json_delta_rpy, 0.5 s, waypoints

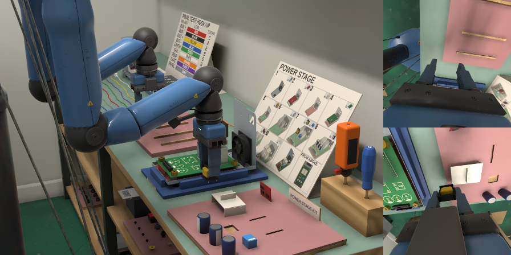R 397 -162 104, 0 -1 -100, 4 -100 1, 41. L 368 251 137, 0 0 -100, 100 0 0, 50. Base. Camera -138 -1462 704, 33 88 -33, 93 -36 -3

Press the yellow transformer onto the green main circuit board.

{"right": {"position": {"x": 15.8, "y": 155.6, "z": -1.8}, "rotation": {"roll": 0.6, "pitch": 0.0, "yaw": -2.1}, "grip": 0.30}, "left": {"position": {"x": 0.1, "y": 0.3, "z": -0.1}}, "base": {"forward": 0.1, "left": -0.1, "turn_left": 0.0}}
